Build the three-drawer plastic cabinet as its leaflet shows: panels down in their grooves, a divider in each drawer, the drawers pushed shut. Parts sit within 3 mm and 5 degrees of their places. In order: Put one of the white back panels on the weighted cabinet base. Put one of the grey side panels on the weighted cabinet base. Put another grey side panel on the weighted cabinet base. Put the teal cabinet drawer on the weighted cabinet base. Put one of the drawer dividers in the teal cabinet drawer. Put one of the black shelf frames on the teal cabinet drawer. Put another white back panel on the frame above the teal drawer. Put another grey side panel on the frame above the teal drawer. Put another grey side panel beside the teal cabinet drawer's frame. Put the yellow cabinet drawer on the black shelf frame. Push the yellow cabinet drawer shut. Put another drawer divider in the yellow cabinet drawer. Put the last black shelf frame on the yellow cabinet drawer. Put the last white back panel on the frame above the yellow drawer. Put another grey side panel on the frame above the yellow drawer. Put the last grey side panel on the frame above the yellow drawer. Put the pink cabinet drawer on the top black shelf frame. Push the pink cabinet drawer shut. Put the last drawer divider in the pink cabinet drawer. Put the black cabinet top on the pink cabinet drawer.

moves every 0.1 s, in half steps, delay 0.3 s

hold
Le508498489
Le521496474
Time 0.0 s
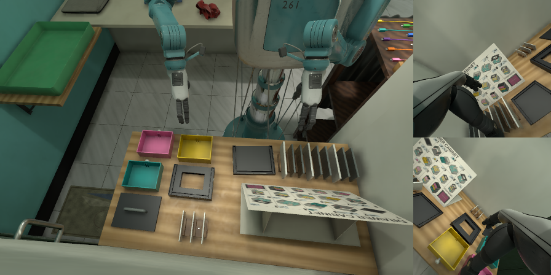C561 R473651364500600500501500400096t515488623i521606624m504606625e451609457 L565644349500600500500500600096t515512623i521394624m504394625e614636408

Le526492467
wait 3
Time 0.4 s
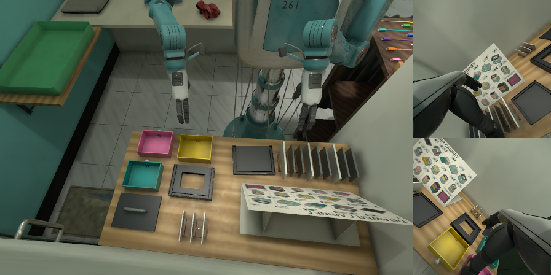C561 R473651364500600500501500400096t515488623i521606624m504606625e451609457 L565644349500600500500500600096t515512623i521394624m504394625e616636406

B499499501
B497496508
B493491520
B489485533
B485479544
